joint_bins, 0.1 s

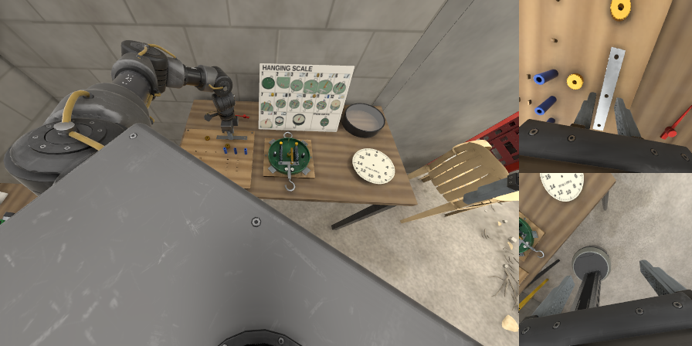R joints -32 146 36 127 -52 28 170, 421 -300 408, 0 0 -100, 0 -100 0, 110. L joints 70 52 -104 75 -58 -4 55, 494 477 30, 0 0 -100, 85 53 0, 32. Torso joints 897. Base. Head 34 63. Camera 102 36 725, 37 26 -89, 56 -83 0

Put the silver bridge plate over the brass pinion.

128 128 128 128 128 128 128 255 124 126 128 122 132 129 125 74 128 128 128 128 128 128
